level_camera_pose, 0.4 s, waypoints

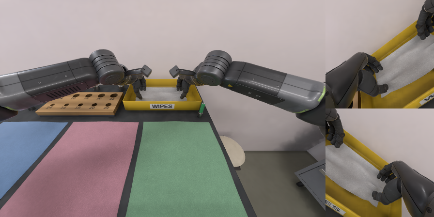R 84 277 433, -13 97 21, -13 -23 96, 37, tips 15 20 124, 21 73 125, 4 73 125, -13 72 122, -27 74 110. L -98 276 434, 13 97 20, -13 22 -97, 41, tips 15 -17 125, 21 -72 125, 4 -72 125, -13 -73 122, -28 -75 110. Base. Head 0 20. Camera 312, 0 66 75, 100 0 0
R521569358487597521487477596037t500500500i500500500m500500500r500500500l500500500 L476569359513597520487522403041t500500500i500500500m500500500r500500500l500500500 B500500500 E500500

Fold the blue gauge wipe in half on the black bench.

R522565359487597519486480597040t500498500i500503500m500503500r500503500l500504500 L476566359513598517487519403040t500497500i500497500m500497500r500497500l500497500 E501501
